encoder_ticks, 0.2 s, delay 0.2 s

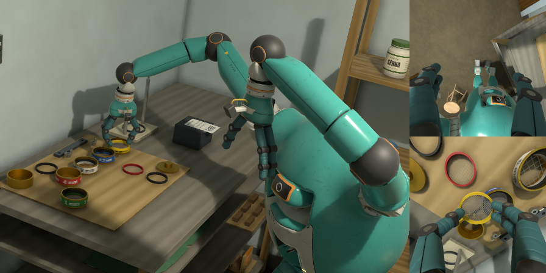R joints 71 124 -81 91 118 -64 -7, 311 -653 883, -1 -1 -100, 98 -20 0, 47, tips 0 -33 145, 12 32 146, -12 32 147. L joints 140 60 -67 90 -57 115 -18, 423 121 1204, 0 0 -100, 0 -100 0, 126, tips 0 75 145, 12 -74 147, -12 -74 147. Torso joints 411. Base. Camera 1266 1095 1774, -55 -74 -39, -83 54 15
2860,3458,1122,3087,3394,1322,1964,47,0,-33,145,12,32,146,-12,32,147,3640,2731,1290,3073,1400,3355,1839,126,0,75,145,12,-74,147,-12,-74,147,411,0,0,2048

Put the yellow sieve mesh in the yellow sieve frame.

2862,3450,1035,2948,3473,1325,1792,32,0,-26,144,12,27,146,-12,27,146,3641,2731,1290,3072,1400,3356,1839,126,0,75,145,12,-74,147,-12,-74,147,411,0,0,2048
